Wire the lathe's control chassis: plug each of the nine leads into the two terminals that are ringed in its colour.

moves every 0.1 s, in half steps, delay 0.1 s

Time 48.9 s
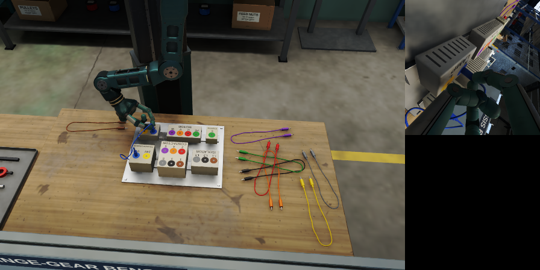C551 R449741456581535453533406487016t500529605i508504648m491505649e471688483

R502496500
hold
hold
Rt500500501i500500498m501500498
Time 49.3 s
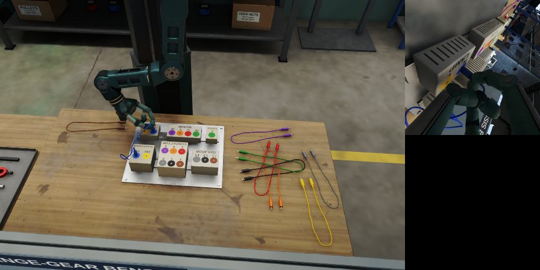C551 R449740455581536454534407486014t500530605i507504648m492504648e472688483

Rt500500502i509505499m491505499
hold
R500500500i510506500m491505499
Ri507504503m492504503
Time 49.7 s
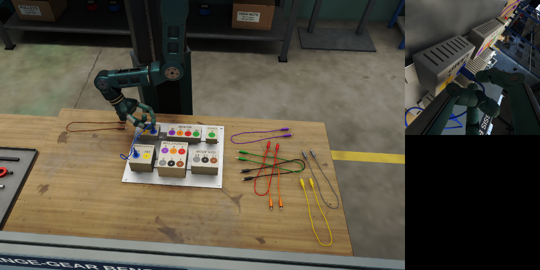C551 R449740455581537454534407486025t500530607i514508647m485508647e473688483

Rt500500498i503502504m497502504
Ri499499504m501499504
Ri498499503m502499503
hold
